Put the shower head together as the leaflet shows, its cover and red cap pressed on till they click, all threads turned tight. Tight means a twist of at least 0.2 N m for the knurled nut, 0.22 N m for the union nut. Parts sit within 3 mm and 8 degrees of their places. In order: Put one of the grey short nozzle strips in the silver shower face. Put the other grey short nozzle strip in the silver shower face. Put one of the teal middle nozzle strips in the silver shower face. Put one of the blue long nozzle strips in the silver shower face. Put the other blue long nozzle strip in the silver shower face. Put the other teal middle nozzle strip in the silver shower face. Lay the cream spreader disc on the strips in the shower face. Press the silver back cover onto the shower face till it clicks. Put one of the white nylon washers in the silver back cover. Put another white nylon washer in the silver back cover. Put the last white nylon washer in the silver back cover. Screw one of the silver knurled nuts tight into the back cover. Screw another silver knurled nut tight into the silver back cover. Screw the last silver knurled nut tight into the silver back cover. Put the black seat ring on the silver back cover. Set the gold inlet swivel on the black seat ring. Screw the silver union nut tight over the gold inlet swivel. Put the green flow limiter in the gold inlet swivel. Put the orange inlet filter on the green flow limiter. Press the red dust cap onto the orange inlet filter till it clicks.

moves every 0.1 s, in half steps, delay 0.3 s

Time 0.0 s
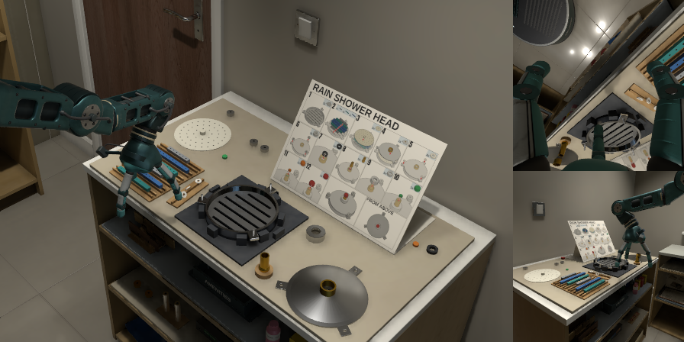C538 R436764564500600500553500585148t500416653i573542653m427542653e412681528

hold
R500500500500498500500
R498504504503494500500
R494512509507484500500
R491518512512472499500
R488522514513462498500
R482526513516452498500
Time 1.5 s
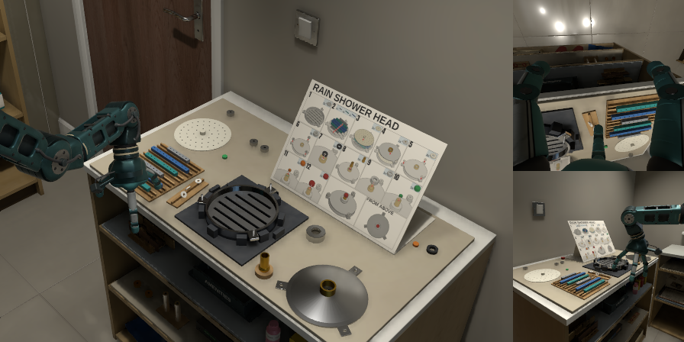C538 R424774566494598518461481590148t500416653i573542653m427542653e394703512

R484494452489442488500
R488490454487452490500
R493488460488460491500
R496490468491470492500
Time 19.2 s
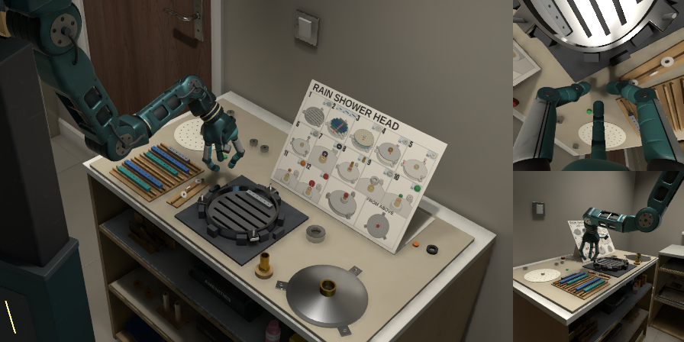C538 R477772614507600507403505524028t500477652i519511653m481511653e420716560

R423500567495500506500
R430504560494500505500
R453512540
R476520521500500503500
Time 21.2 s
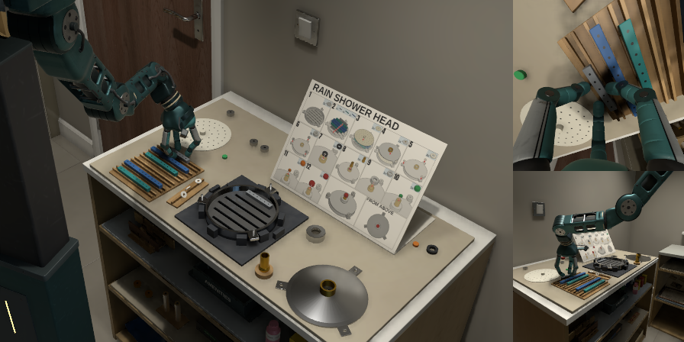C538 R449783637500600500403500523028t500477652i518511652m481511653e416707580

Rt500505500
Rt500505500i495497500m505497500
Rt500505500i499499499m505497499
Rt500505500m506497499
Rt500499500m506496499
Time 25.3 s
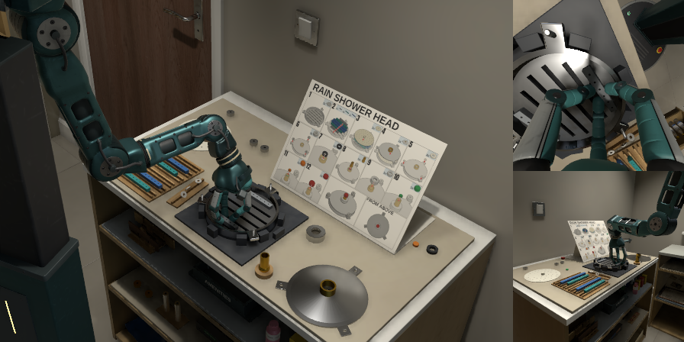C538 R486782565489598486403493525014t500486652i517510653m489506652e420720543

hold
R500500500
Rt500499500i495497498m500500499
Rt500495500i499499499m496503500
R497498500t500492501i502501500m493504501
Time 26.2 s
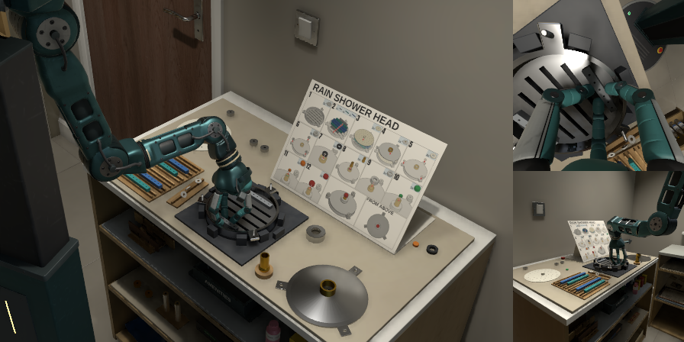C538 R486781565489598486403493525024t500479652i518510653m483510652e420720543

R500482500t500501500
hold
hold
hold
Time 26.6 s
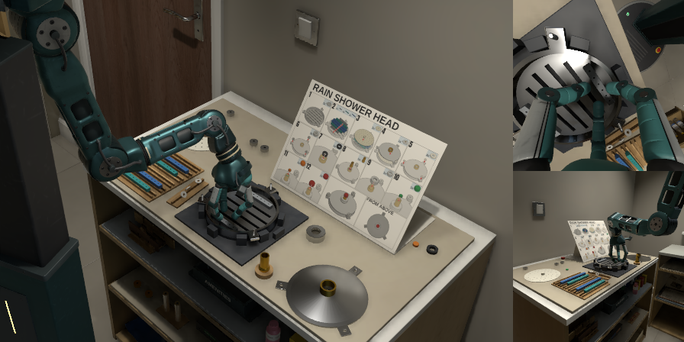C538 R486776565489598486404493526028t500478653i519511653m481511652e420720543

R498484504t500499500i501500500m499500500
R491470512502500499500
R472474533503498498500
R452484556503498498500t500499500
R441492571505500496500
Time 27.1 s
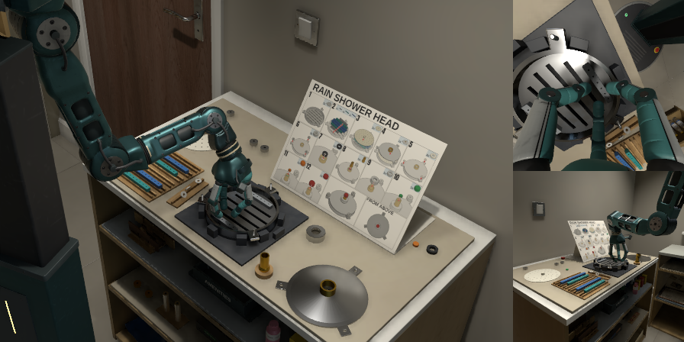C538 R486774566489598486404493526028t500478652i519511653m481511652e420720543

R437498579505500496500
R436500578506500498500
R437500577506500498500
R439500578508500497500
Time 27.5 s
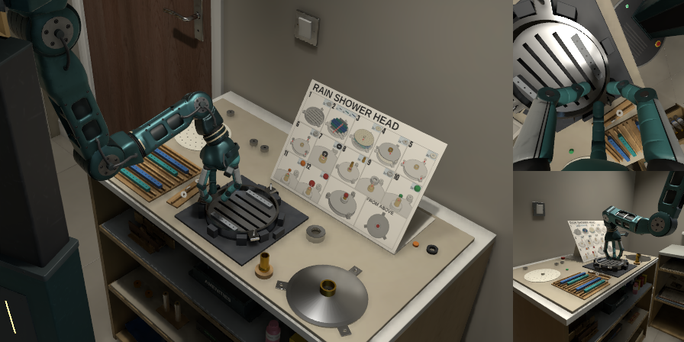C538 R474770581492599489403495525029t500477652i520511653m480511652e416720545

R437500579508500497500
R436500578505500496500
R436500578505500496500
R439500578508500497500
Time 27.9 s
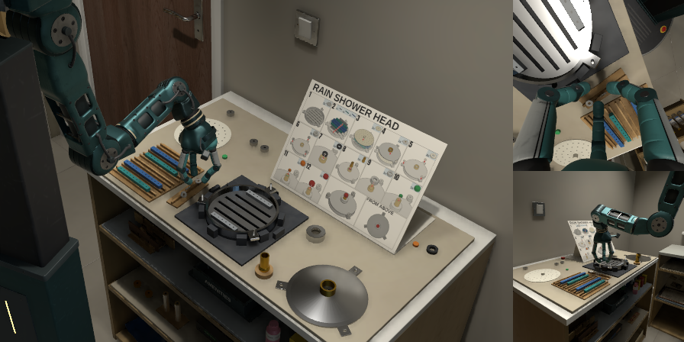C538 R462771596495600493403497524029t500477652i520511653m480511652e413720549

R439500575506500498500
R441502571506500498500
R449508563506500498500
R468516541
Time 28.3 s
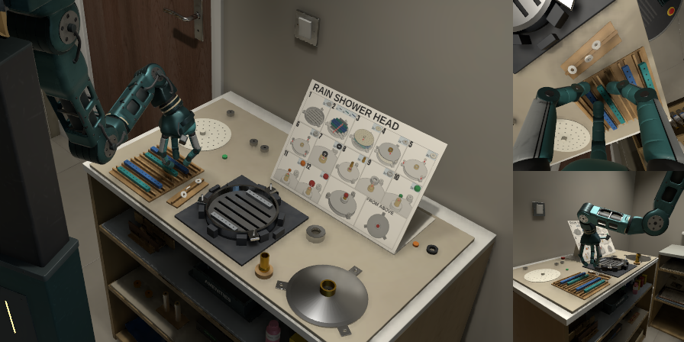C538 R448771614498600497403499524029t500477652i520511653m480511652e411718558

R484522519
R495516504
R500504500
hold
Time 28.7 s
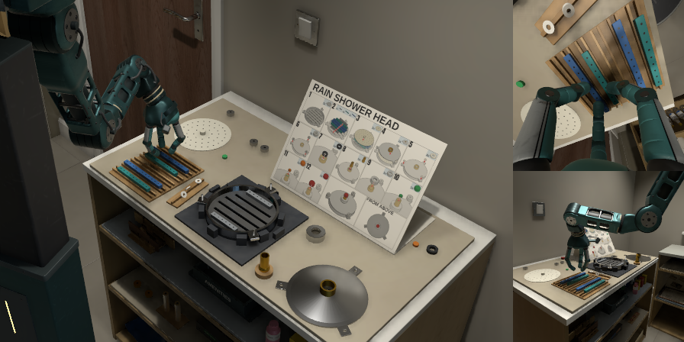C538 R439773625500600500403500524029t500477652i520511653m480511652e410716565

hold
R500512500
R499526498502498499500
R499534498
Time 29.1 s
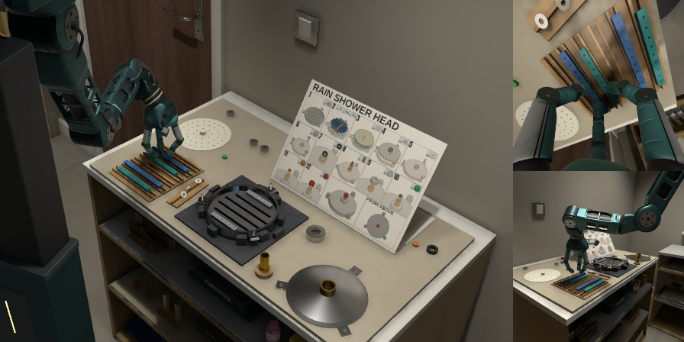C538 R439774625500600500403500524029t500477652i520511653m480511652e410716565

R499534498500498500500
R500526500
R500516500
R500508500
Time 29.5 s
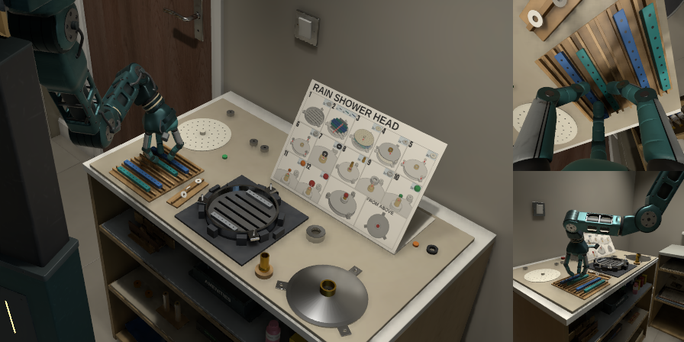C538 R438780625500600500403500523029t500477652i520511653m480511652e410716565

hold
hold
Rt500502500i497498499m502499500
Rt500505500i495497499m504498500
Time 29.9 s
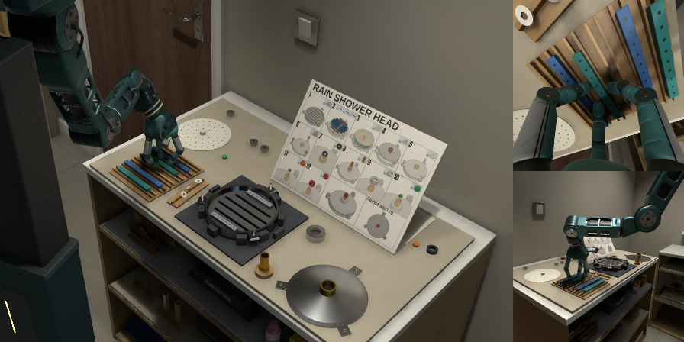C538 R438783625500600500403500523029t500477652i520511653m481511652e410716565

Ri495497500
Rt500505500i496498500m504498500
Rt500505500i501500500m504498500
Rt500501500m504498500
Rt500499500m505497500
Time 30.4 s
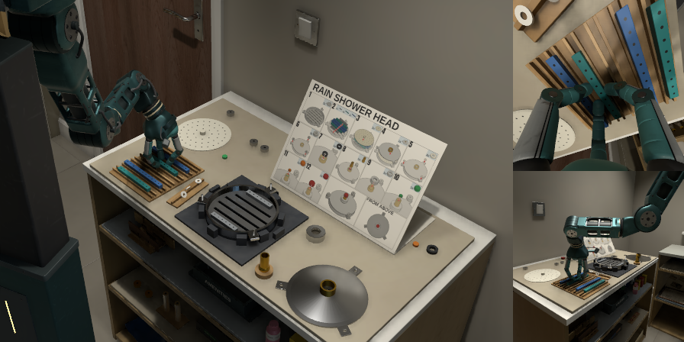C538 R438783625500600500403500523020t500482652i516509653m484509652e410716565

Rm505497500
Rm502499500
Rt500504498i495497498m504498497
Rt500505498
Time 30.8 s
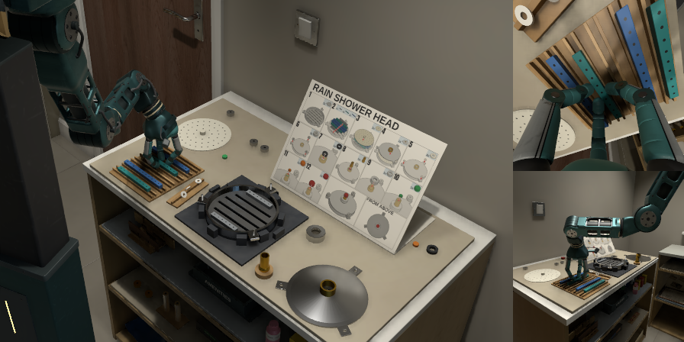C538 R438783625500600500403500523018t500482653i518510653m488507653e410716565

hold
hold
hold
hold
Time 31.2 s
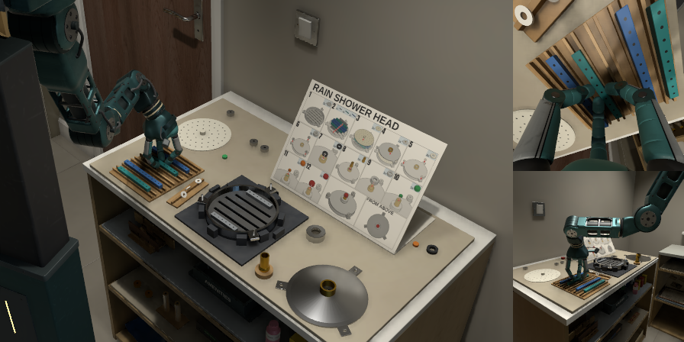C538 R438783625500600500403500523015t500486651i517510652m489506652e410716565

hold
R500484500
R502466499
R510448490
R520440477498500501500
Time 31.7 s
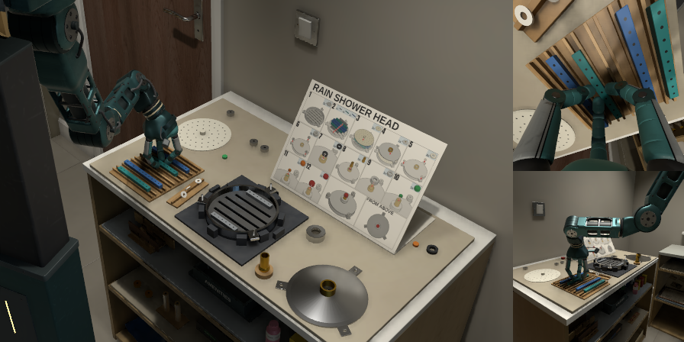C538 R438781625500600500403500523014t500486651i517510653m489506651e410716565

R542454456495500504500
R562476439494500505500
R571492427494500505500
R572498426494500505500
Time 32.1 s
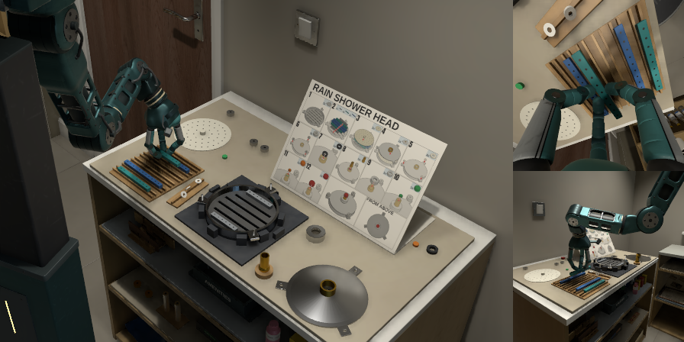C538 R443771620499600499403499523014t500486651i517510653m489506651e411717561

R572500426492502503500
R571500427492502503500
R572500429495500504500
R573500428494500505500
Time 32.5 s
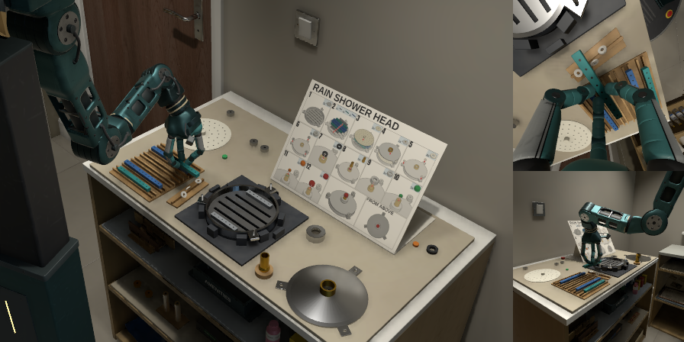C538 R459770604495600494403496524014t500486651i517510653m489506651e414719553

R571500427492500503500
R572500429492500503500
R570502430494500505500
R567506433495500504500
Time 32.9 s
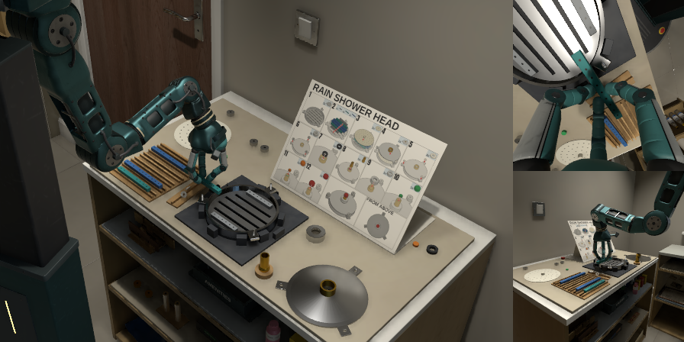C538 R475770587491599490403493524014t500486651i517510653m489506651e419719549

R554518445496500501500
R537532460496500501500
R522536479
R506534495
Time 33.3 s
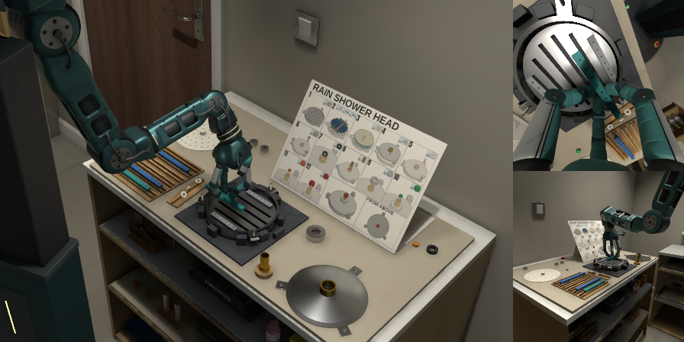C538 R488772573487598486403491524014t500486651i517510653m489506651e425718547

R498520501
hold
R500500500
hold
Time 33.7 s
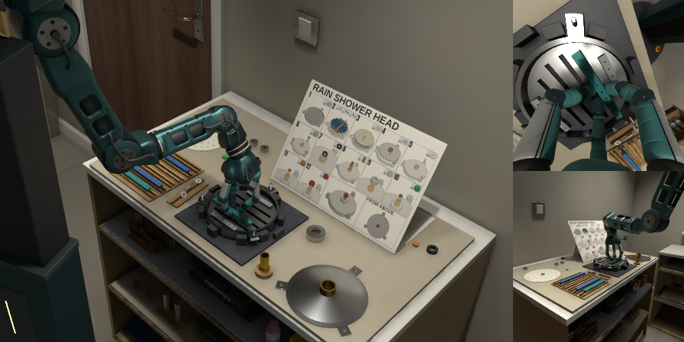C538 R491779570487598485403491524014t500486651i517510653m489506651e426718547

hold
R500504500497502502500
R500510503495502504500
R500512503
R500512500498500501500
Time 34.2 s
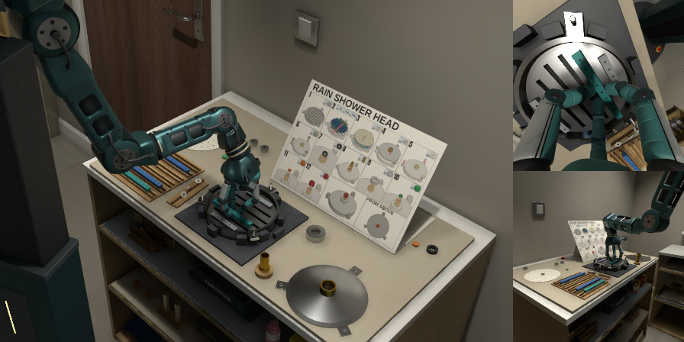C538 R491779570486598484404491525014t500486651i517510653m489506651e427718547

R500512500
R500510500
R499506498
hold
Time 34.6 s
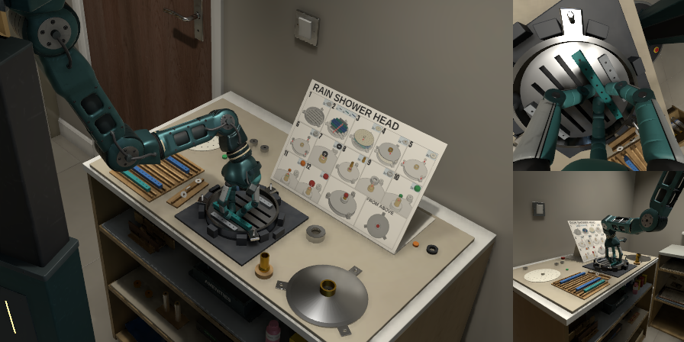C538 R491782570485597483404490525014t500486651i517510653m489506651e428717549

hold
Rt500500501m501499499
R500500500t500497501i498499499m498501500
Rt500493501i501500500m494504501
R500498500t500492501i501501500m493504501
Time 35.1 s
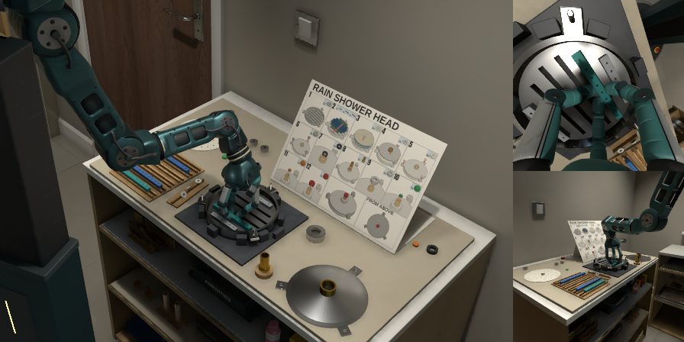C538 R491782570485597483404490525014t500486651i517510653m489506651e428717548

R500490500t500492502i501501500m493504502
R499480498t500494501m495503501
R499472498t500499500m498501500
R500472500
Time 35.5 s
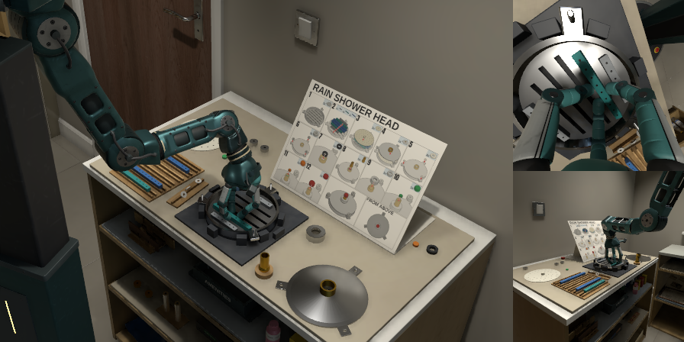C538 R491782570485597483404490525023t500480652i518510653m484509652e428717548

R498482501
hold
hold
hold
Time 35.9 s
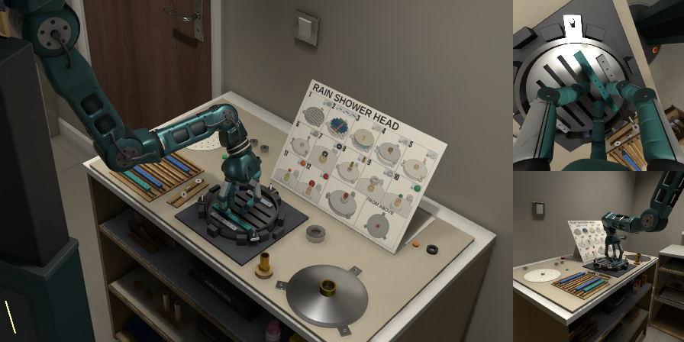C538 R491776570485597483404490525027t500478652i519511653m481511652e427717548

R500484503t500499500i501501500m499500500
R490470507502500499500
R464472525503500498500
R436484541505500496500
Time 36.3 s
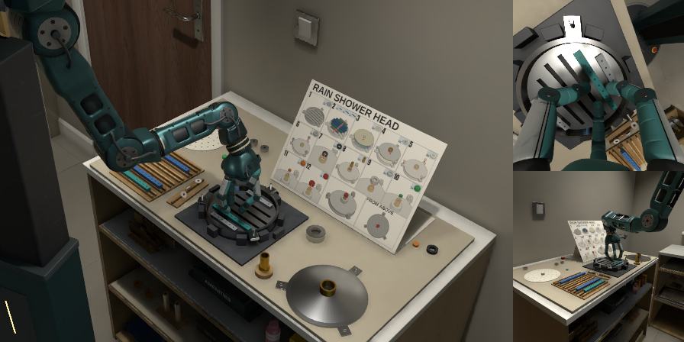C538 R491775570485597483404490526027t500478652i519511653m481511652e427717548

R421494551506500495500
R416498555506500495500
R416500555506500495500
R416500555506500495500
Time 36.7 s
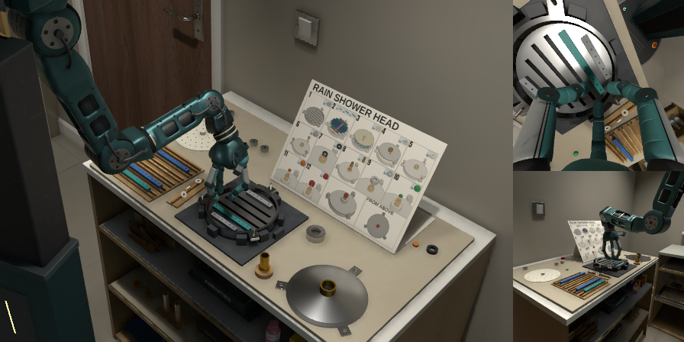C538 R479771578488598486404492525029t500477652i520511653m480511652e420719547

R416500555506500495500
R416500555508500497500
R416500555508500497500
R417500557508500497500
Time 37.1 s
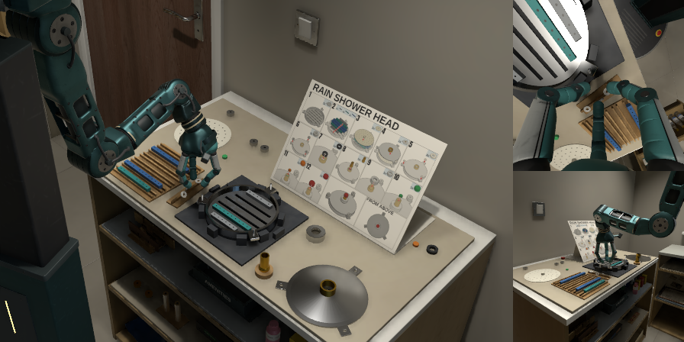C538 R460770591493599491403496524029t500477652i520511653m480511652e412721546

R417502557506500495500
R419502555506500495500
R424504552506500498500
R434508545506500498500
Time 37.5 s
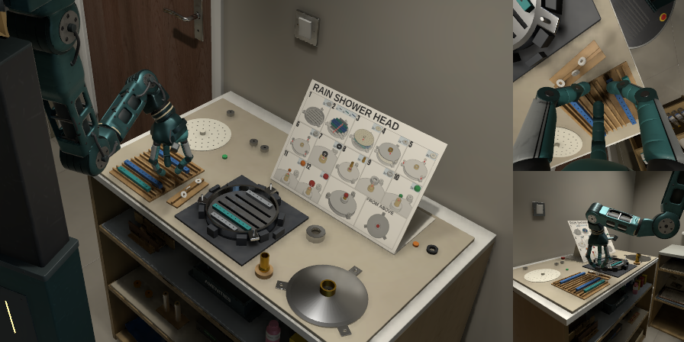C538 R442771604498600496403499524029t500477652i520511653m480511652e408721547

R456516528
R480522513
R494516505
hold
